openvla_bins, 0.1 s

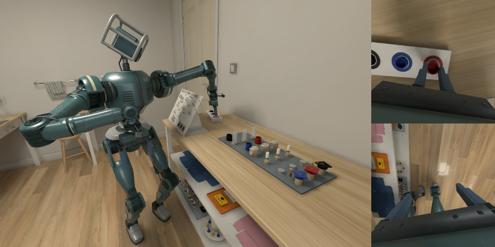R -205 146 719, 5 94 34, -73 27 -63, 110. L 259 -90 1437, 19 92 33, -4 35 -94, 27. Base. Camera 484, -5 -94 -34

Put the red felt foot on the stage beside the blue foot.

128 128 128 128 128 128 255 129 131 129 128 128 128 61 128 128 128
